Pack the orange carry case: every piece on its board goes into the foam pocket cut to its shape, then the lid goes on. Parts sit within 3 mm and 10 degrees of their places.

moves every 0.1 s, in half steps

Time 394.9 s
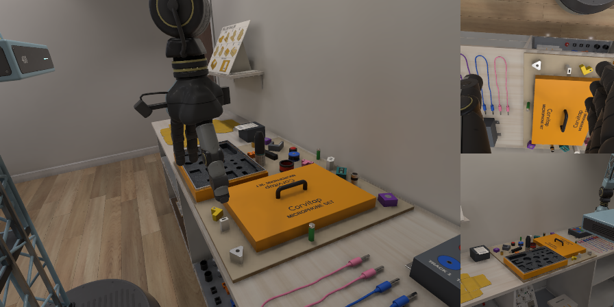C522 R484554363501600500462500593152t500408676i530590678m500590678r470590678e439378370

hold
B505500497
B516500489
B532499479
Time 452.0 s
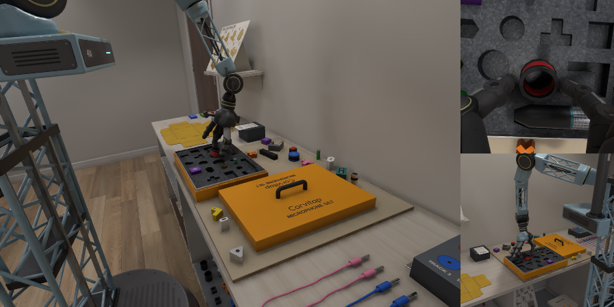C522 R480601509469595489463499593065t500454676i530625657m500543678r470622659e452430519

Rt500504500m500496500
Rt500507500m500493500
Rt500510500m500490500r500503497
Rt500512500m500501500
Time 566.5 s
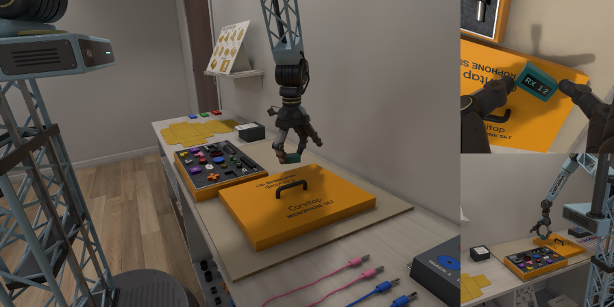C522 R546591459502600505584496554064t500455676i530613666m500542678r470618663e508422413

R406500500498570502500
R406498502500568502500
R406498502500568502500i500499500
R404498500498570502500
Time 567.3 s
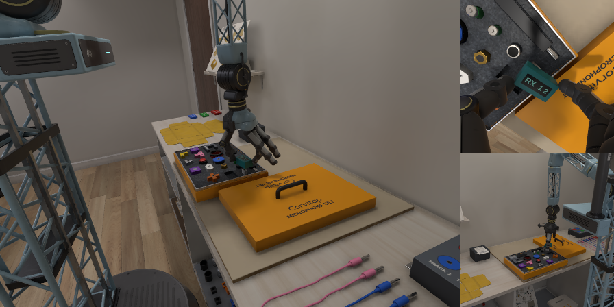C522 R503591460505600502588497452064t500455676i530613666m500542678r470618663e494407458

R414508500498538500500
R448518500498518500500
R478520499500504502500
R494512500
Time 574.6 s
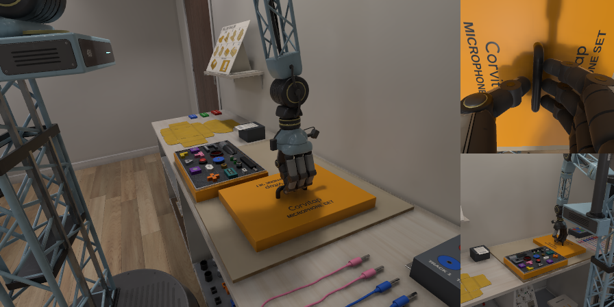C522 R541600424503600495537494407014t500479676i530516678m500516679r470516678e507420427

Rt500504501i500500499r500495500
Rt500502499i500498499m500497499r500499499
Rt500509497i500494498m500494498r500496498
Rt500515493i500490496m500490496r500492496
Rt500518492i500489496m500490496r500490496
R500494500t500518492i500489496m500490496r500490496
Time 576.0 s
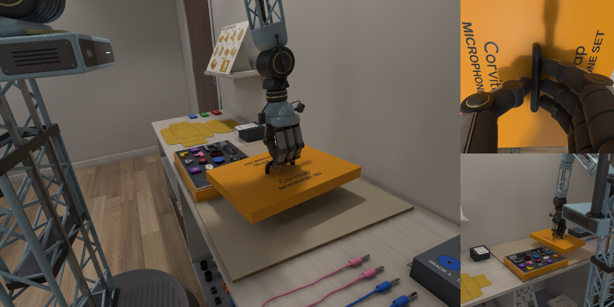C522 R532581433504600495551494414009t500481675i530513678m500513678r470513678e498401434

R431488573500446500500
R429494573500444500500
R431496573500444502500
R431498573500446502500
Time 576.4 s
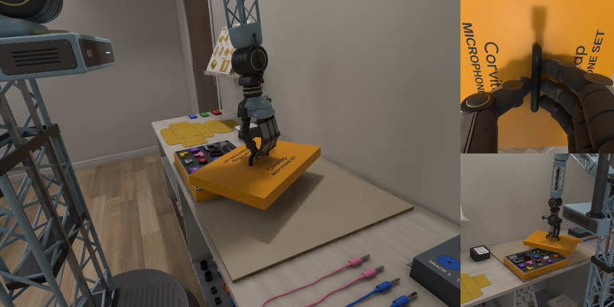C522 R517580449506600497582493443009t500481675i530513678m500513678r470513678e492397449

R429498573500446502500
R429496573500446502500
R429496573500446500500
R431496573502444500500
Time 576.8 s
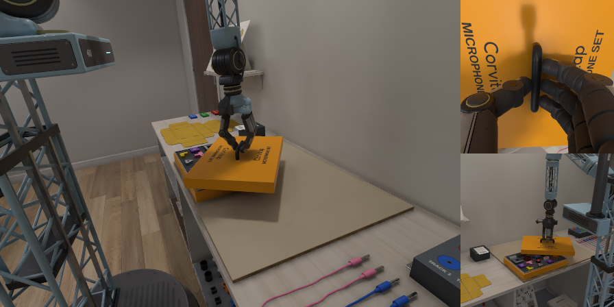C522 R502580465506600499598494480008t500481675i530513678m500513678r470513678e483396467

R429496571500444500500
R429496571500446502500
R431498573500448502500e434502585
R435498569500454500500e430504581
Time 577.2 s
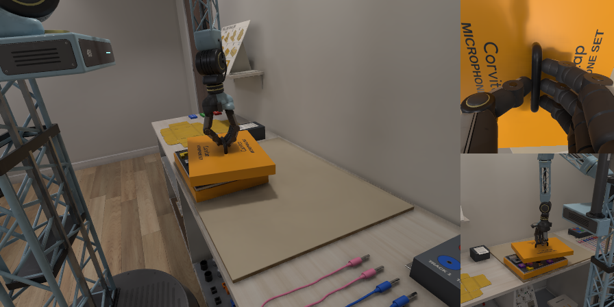C522 R487580481506600502598494521008t500481675i530513678m500513678r470513678e471396485

R439500563500466500500e439504567
R454504548500482500500e458508546
R477512525500494500500e477516531
R490514510500498500500e493518516
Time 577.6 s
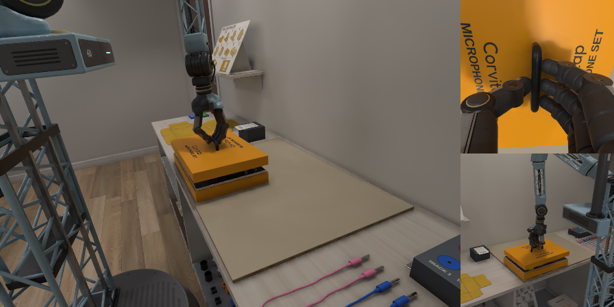C522 R477581492506600503593494537008t500481675i530513678m500513678r470513678e461398497

R496508502e502510504
hold
R500496498
hold
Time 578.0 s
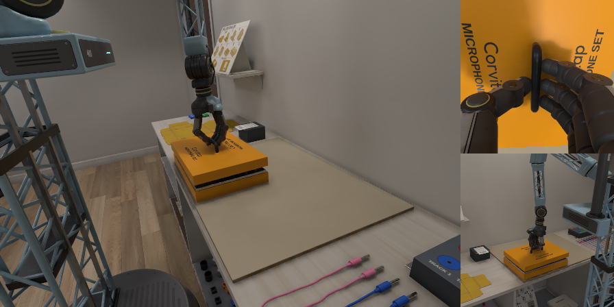C522 R476584492506600503593494537008t500481675i530513678m500513678r470513678e461399498

R500498500
R502502500
R502508500502502498500
R502512500
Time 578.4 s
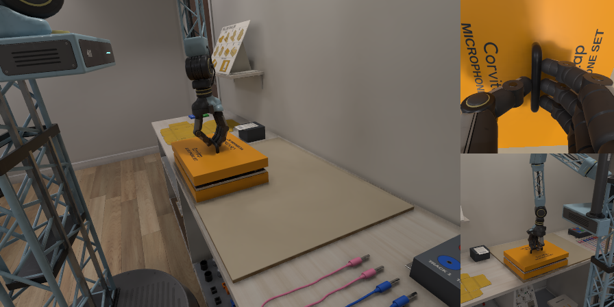C522 R477584492506600503593493537008t500481675i530513678m500513678r470513678e461401499

R500514500
R500514500
R500512498
R500510498
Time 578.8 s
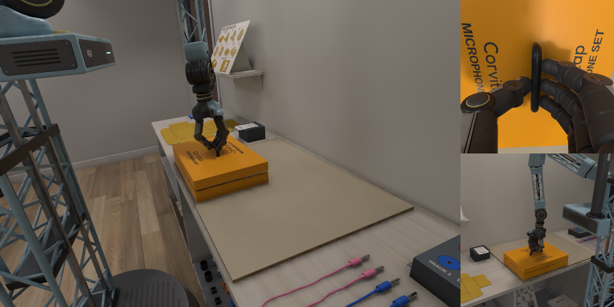C522 R477589492507600503593493536008t500481675i530513678m500513678r470513678e461405501

R500506500
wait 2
R500502500t500516494i500492497m500492498r500491497
Rt500507498i500497499m500497499r500496499
Rt500499500i500501500m500501500r500501500
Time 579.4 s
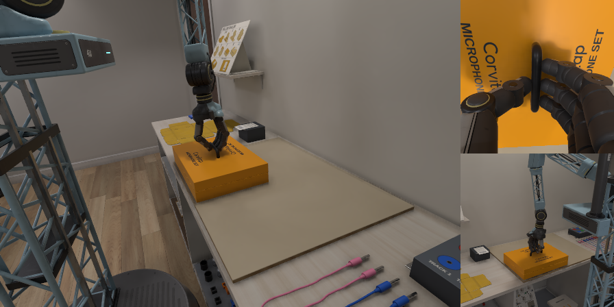C522 R477589492507600503593493536010t500481676i530514678m500514678r470514678e461406502

hold
Rt500499500r500501500
Rt500499500i500501500m500501500r500501500
Rt500498500i500502500m500502500r500502500
Rt500494500i500507500m500507500r500506500
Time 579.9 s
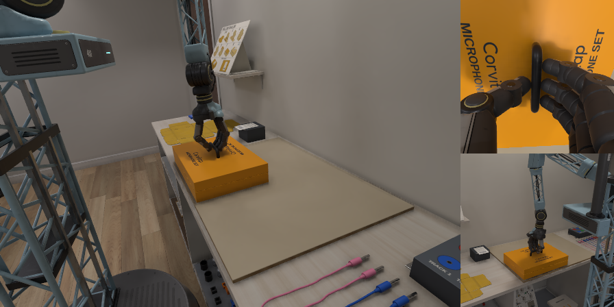C522 R477590492507600503593493536014t500478676i530516678m500516678r470516678e461406502

Ri500507500r500506500
Rt500497500r500505500
R500498500t500501500i500502500r500502500
R500482500t500498500i500504500m500504500r500504500
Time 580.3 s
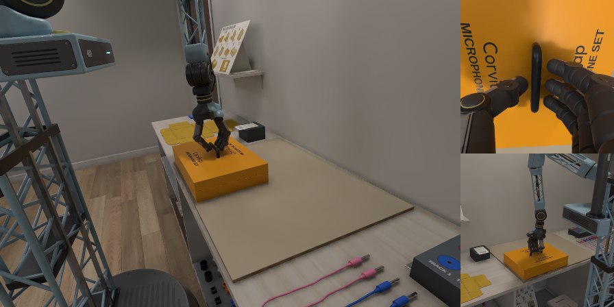C522 R477590492507600503593493536024t500474676i530522678m500521678r470521678e461406502

R500458498t500494500i500507500m500507500r500507500
R500428498t500490500i500510500m500510500r500510500
R498404498t500489500i500510500m500510500r500510500
R494400498t500493500
